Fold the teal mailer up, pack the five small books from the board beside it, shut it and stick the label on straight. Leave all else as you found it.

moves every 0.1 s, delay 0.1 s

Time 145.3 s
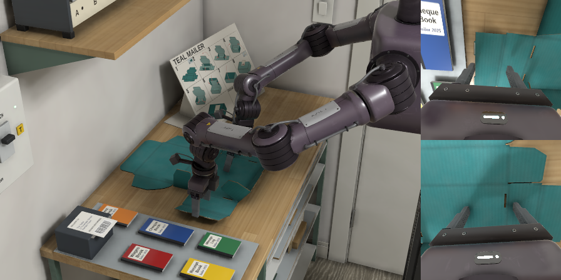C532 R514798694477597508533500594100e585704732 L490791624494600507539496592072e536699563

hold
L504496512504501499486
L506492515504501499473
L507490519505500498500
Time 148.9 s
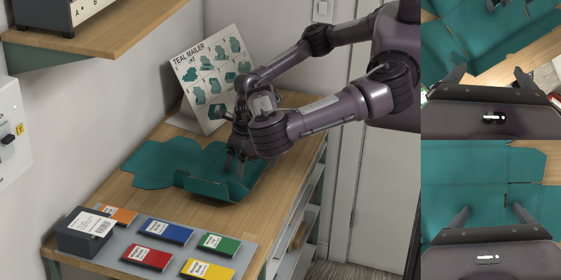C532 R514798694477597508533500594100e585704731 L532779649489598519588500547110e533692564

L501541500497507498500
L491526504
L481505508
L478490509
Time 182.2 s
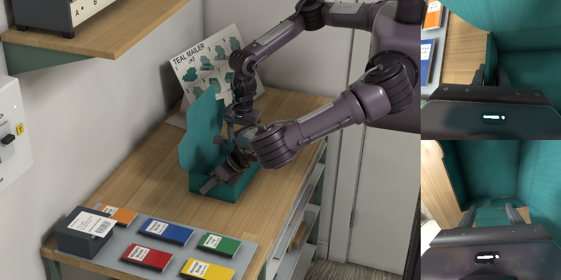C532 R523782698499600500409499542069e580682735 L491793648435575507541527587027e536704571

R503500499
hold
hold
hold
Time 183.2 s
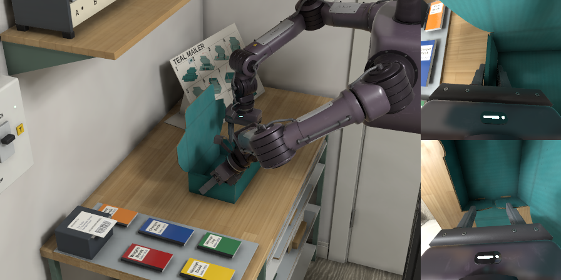C532 R523782698499600500409499542068e580682735 L491793648434574507540527587024e536704571

hold
hold
L500502499498499502500
L500501500498499502500
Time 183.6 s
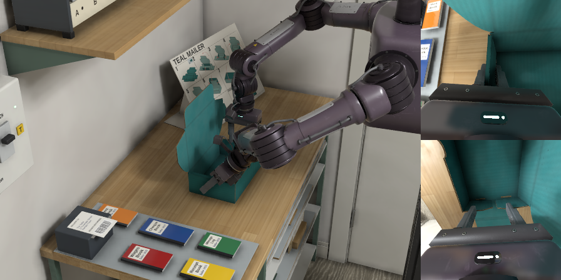C532 R523782698499600500409499542068e580682735 L492793649435575510541524588020e536703569

L500501500498499502500
L500501500499499502500
L500501500499499502500
L500500500499499502500
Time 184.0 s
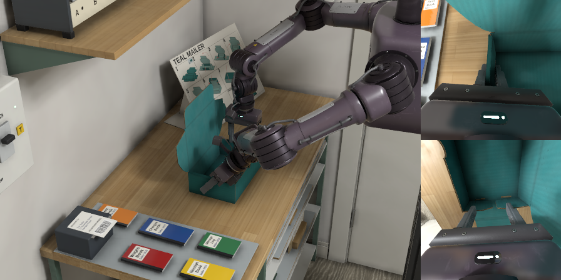C532 R523782698499600500409499542068e580682735 L492793649436576513542520589018e536703568

L500500500500499501500
L500500500500499501500
hold
hold
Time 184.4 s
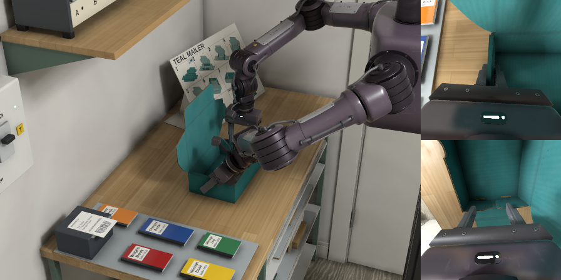C532 R523782698499600500409499542068e580682735 L492793649438577516542516589015e536702566

R501495501494500502522 L500501500497499503504
R501489501488500505500
R502489502486500506500
R502492502485500506500
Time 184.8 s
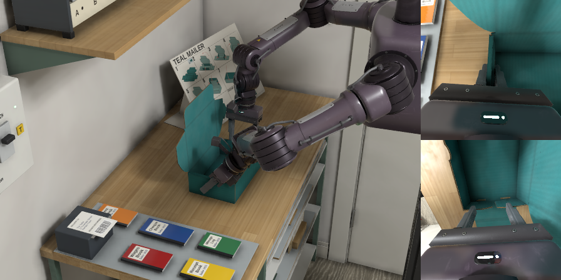C532 R523779698494599489409499542068e584682740 L492793649438577516542515589015e536702566

R501494502485500507500
R500495501486500507500
R500495500486500507500
R501495501487500506500
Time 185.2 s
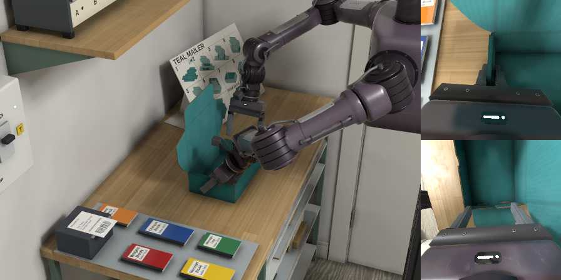C532 R523777698485594468409499542090e595684750 L492793649438576516542516589016e536702566

R501496501491500504500
hold
hold
hold
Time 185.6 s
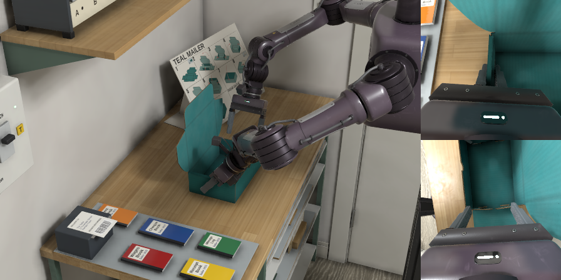C532 R523776699480589459409499542090e602686753 L492793649438576516542516589016e536702566

hold
hold
R502499500
R502498499
hold
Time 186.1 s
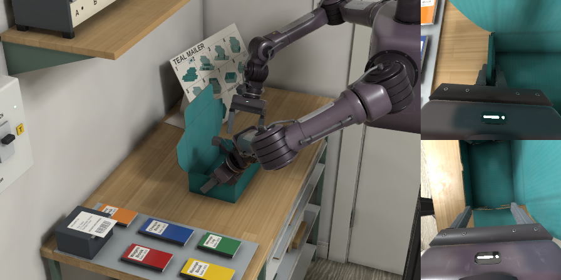C532 R524776699481589459409500542090e602686753 L492793649438576516542516589016e536702566

hold
hold
R496507487
R493514475500499499500e479507485
R496520477e480508485
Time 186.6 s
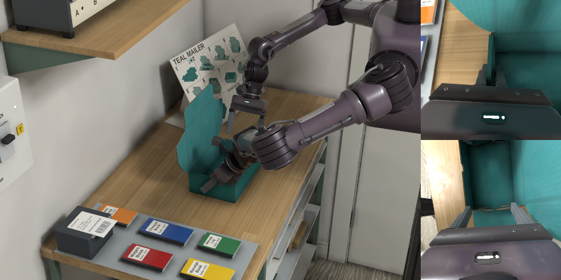C532 R523777697480589459409499542090e601686753 L492793649437576516542516589016e536702566

R500520487
R505514494
R506504497
R506500498
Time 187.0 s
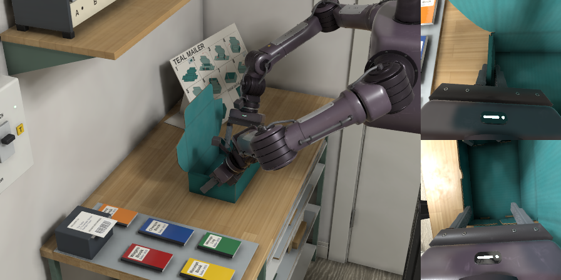C532 R522785690482589459409501541090e596690749 L492793649438576516542516589016e536702567

R506500498
hold
hold
hold
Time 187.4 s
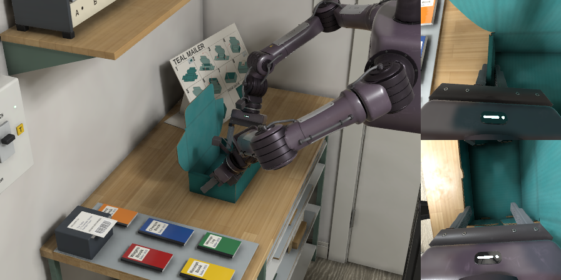C532 R523785690481589459409500542090e597690749 L492793649437576517543516589016e536702566

R505501498
R506501497
R507501497
R507501497
hold
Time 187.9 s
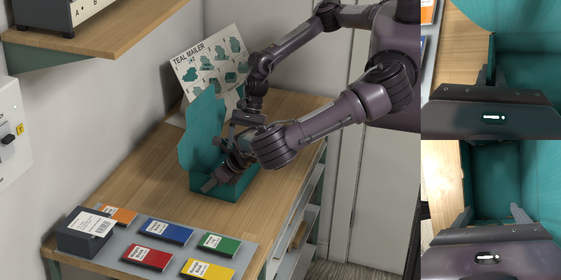C532 R524784689481589459409500542089e597690749 L492793650438576517543515589016e536702566

hold
hold
R500506499507500497500
R495512500514501495500
R493517498516502495500
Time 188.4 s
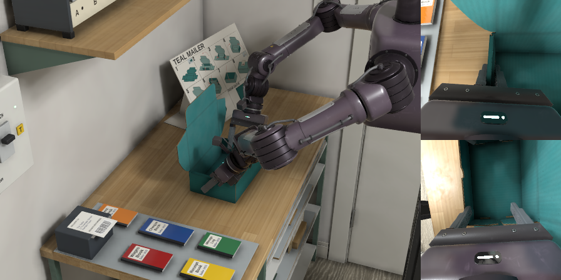C532 R524785689482591462409500542090e596690748 L492793650438576517543515589016e536702566

R494520497516502497500
R496524496513502499500
R495528495510502502500
R498522496
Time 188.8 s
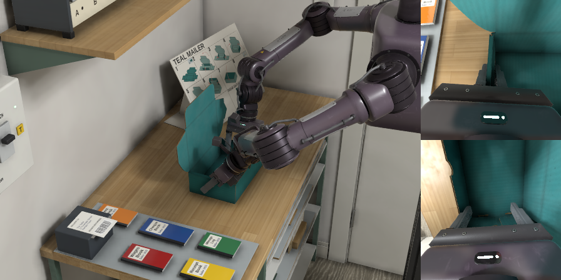C532 R522791689489598482410498543090e584690738 L492793649437576517542516589016e536702567

R501509499503501504500 L499500498
R503506501503501505500
R504507500503501506500
R504507500503501507500
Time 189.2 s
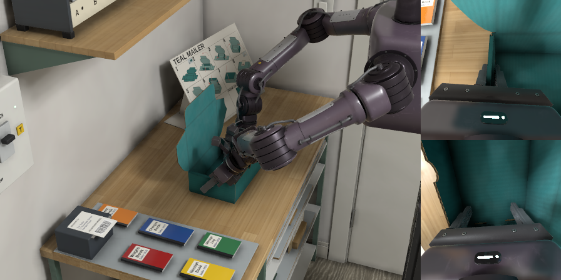C532 R520797688485598488410492544090e583693736 L492793649437576517543515589016e536702566

R504507501504502509500
R504507501504502509500
R505507500504502509500
R505508499504501508500
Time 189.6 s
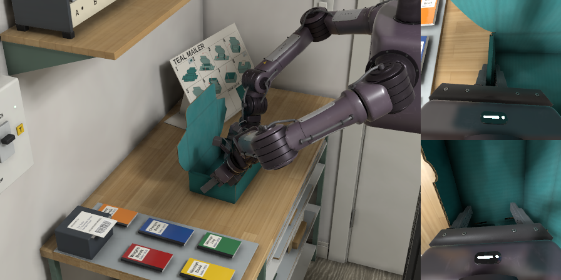C532 R520796688478597492412484545088e585693738 L492793649437575517542515589016e536702566

R505508499
hold
R505509499502500505500
hold
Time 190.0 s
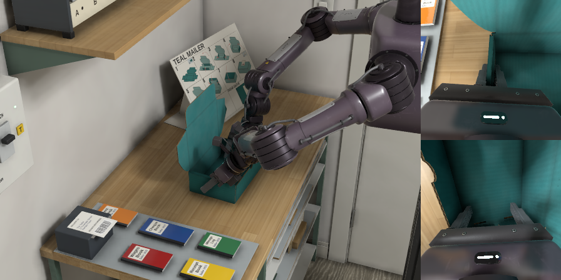C532 R520795689475597494413480545088e586693739 L492793649437576517542515589016e536702566

hold
R505509499501501503500 L499501499495499502508
R505510499501501502500 L499501498494500503510
R505510499501500502500 L499501498493500504500
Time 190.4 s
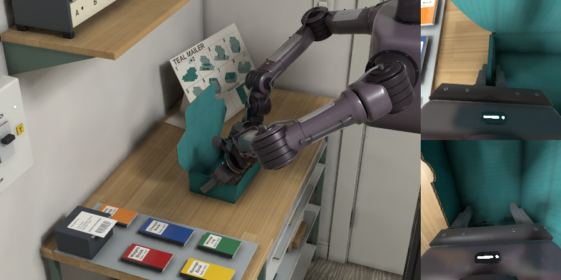C532 R520795689474596494413479545088e586693739 L492793649437576517543516589016e536702566

R505510499501500502500 L499501498493499504505
L499501498493498504500
L499501499493498504500
L500502499495499503500
